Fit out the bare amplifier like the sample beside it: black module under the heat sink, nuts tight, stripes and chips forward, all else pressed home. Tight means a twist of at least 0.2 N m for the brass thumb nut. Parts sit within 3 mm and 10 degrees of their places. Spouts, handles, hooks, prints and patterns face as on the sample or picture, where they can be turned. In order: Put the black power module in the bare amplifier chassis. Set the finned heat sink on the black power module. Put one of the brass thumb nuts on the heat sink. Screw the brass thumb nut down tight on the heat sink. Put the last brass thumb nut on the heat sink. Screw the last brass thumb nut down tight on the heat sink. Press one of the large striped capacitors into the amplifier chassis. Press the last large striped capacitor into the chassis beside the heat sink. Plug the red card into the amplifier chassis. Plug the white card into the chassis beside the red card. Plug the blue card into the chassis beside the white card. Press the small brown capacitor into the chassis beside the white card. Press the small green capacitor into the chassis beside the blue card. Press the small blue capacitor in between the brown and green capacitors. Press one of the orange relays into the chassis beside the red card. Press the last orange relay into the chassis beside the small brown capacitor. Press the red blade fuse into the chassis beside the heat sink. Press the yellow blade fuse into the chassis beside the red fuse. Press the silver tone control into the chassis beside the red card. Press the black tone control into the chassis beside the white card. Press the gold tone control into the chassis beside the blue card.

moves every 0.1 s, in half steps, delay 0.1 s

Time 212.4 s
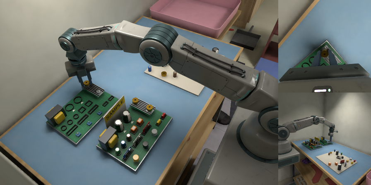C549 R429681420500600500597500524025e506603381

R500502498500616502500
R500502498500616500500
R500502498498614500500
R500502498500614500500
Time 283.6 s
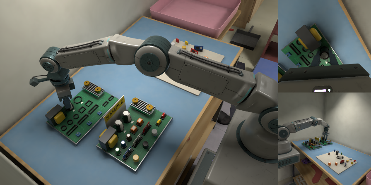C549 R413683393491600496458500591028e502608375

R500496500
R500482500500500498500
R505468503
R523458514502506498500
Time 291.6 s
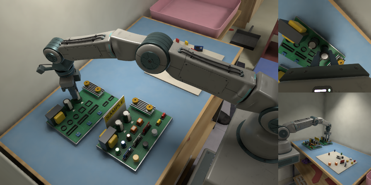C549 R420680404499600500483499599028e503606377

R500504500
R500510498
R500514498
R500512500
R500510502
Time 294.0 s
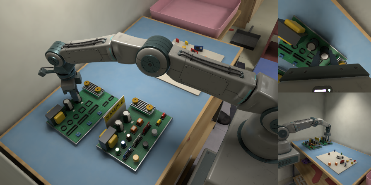C549 R420683403499600500483499599028e502610377

R500510500
R500502500
R500496500
hold
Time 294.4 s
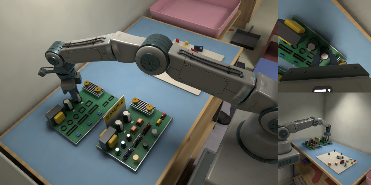C549 R420683403499600500483499599028e503608377

hold
R500500500500500500500
hold
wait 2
R500500500500500500510
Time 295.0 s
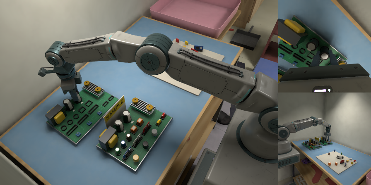C549 R420683403499600500483499599028e503608377

R500500500500500500509
R500498500
R502488500500500498500
R502472500
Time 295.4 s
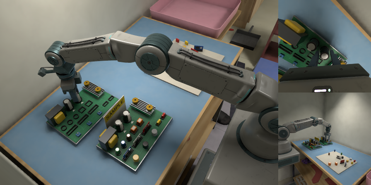C549 R420683403499600500483499599037e503608377

R513456506500502500500
R529446515500506500500
R557452530500512500500
R580468544500518500500
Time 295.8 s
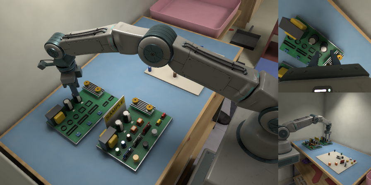C549 R424674405499600500486500599037e505601378

R595484551500520500500
R601494552500520500478
R599500551500520498500
R599500552500522498500
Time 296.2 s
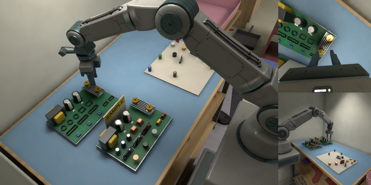C549 R443671415499600501500499600022e517582383

R599500552500522500500
R602498554500522500500
R601498552498520500500
R599500552498520498500
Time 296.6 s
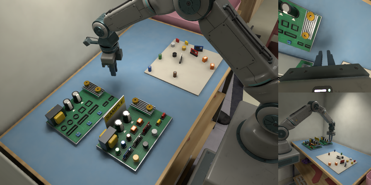C549 R464671425499600501516499599015e529571386

R599502552500522498500
R599500552500522500500
R599500552500522500500
R602500554500520500500
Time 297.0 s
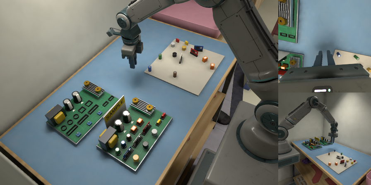C549 R484671436499600500530500595015e540564389

R600502554500520498500
R600500554500522500500
R599502552500522500500
R601504552500522500500
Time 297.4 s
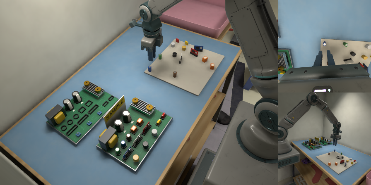C549 R505671446499600500544500590015e550560392

R599506552500522498500
R600508554500520498500
R600510554500520500500
R601512552500522500500
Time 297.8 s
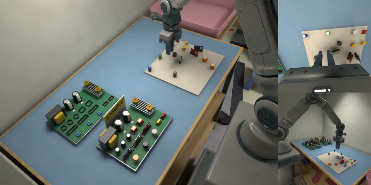C549 R525672457500600500557500582015e558559396

R599514552500522500500
R597516553500520500500
R586520547500518500500
R572522537500516500500
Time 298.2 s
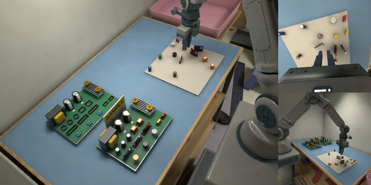C549 R546675467499600500569501573015e566561402

R548524526502510500500
R527526515502506500500
R511522504
R502512500
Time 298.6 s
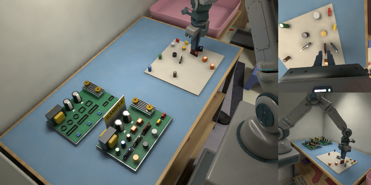C549 R555680471499600501574500568015e570564406

R500504500
hold
hold
hold
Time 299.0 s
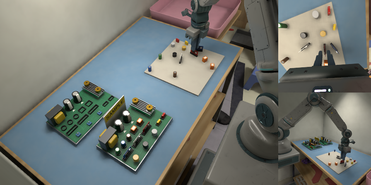C549 R555681471500600501574500568015e570564407

R500510500
R500522500
R500530500
R500530500
R500524500
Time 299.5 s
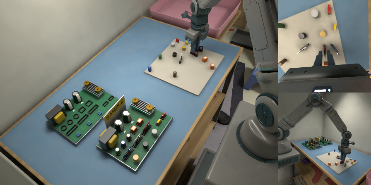C549 R555685472500600501574500568015e569566409

R500516500
hold
hold
R500500500500500500485
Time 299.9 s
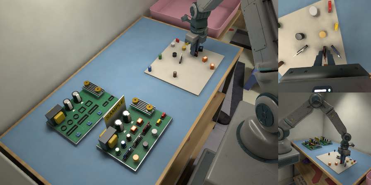C549 R555689472500600501574500568015e569568410

hold
hold
hold
hold
